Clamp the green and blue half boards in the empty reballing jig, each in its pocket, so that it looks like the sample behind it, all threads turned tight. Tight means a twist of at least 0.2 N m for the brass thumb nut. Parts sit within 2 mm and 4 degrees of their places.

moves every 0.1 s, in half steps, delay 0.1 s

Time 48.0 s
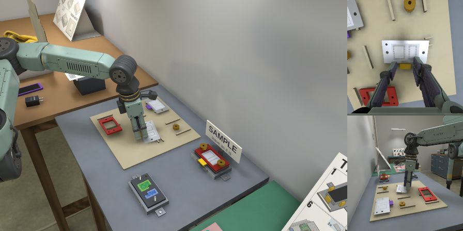C537 R473660445512599508533504406040e375594449

hold
R500500500500500500480
hold
hold
hold
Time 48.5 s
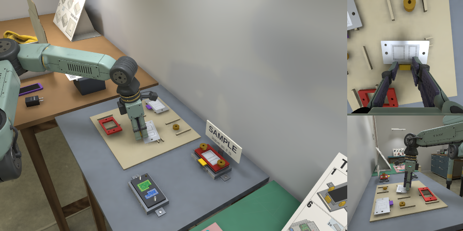C537 R473660445512599508533504406031e376595450

hold
hold
hold
R500500500500500500490
hold
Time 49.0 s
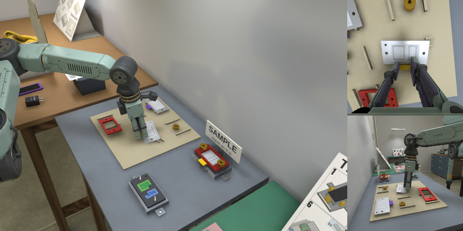C537 R473660445512599508533504406027e376595450

hold
hold
hold
R497482497
R495460491
R496440471499498502500
